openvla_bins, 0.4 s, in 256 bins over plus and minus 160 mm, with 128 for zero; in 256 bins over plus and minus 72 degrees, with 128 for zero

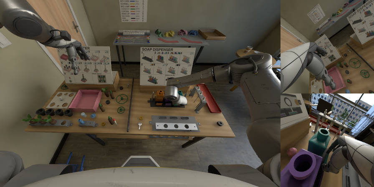R 306 84 771, 2 46 89, 100 4 -4, 26, tips 14 22 134, 16 81 135, 7 48 67, -11 46 60. L -285 -144 461, 0 64 77, 0 77 -64, 104, tips 9 10 133, 25 -112 135, 6 -113 135, -11 -113 131. Base. Head 0 50. Camera 688, 0 -64 -77

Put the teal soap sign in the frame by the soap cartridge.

128 128 128 128 128 128 72 128 113 131 127 144 131 128 128 128 128 128 128 128 128 128 128 128 128 255 128 128 128 128 128 128 128 128 128 128 128 128 128 128 128 128 128
